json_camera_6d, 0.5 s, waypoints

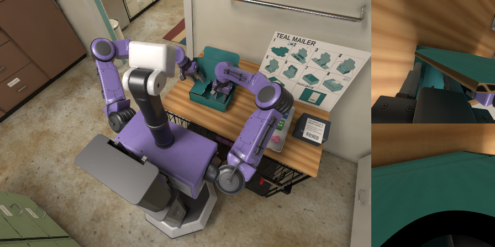R 201 -146 1000, 7 52 85, 88 37 -30, 40. L 78 -254 1002, 58 43 69, 75 7 -66, 46. Base. Camera 798, -7 -53 -85
{"right": {"position": [0.201, -0.146, 1.000], "rotation": [0.467, -0.769, 0.437, 0.882, 0.367, -0.296], "gripper": 0.040}, "left": {"position": [0.078, -0.254, 1.002], "rotation": [0.332, -0.899, 0.284, 0.746, 0.066, -0.663], "gripper": 0.046}, "base": [0.000, 0.000, 0.000]}

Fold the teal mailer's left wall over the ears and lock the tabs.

{"right": {"position": [0.202, -0.143, 1.005], "rotation": [0.470, -0.768, 0.436, 0.880, 0.371, -0.297], "gripper": 0.040}, "left": {"position": [0.078, -0.241, 1.022], "rotation": [0.380, -0.919, 0.108, 0.875, 0.319, -0.365], "gripper": 0.036}, "base": [0.000, 0.000, 0.000]}
